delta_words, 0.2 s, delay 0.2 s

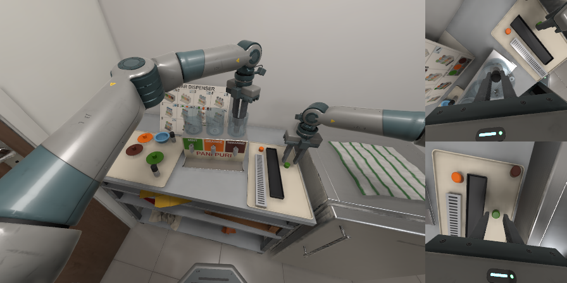R 372 532 446, 0 100 0, 98 0 -20, 41. L 112 358 528, 0 100 0, 64 0 -77, 25. Base. Head 2 42. Camera 581, 0 67 74, 100 0 0

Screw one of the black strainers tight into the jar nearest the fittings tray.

R right 0 tipaway 0 L left 1 near 1 ccw 3 open 15 B500500500
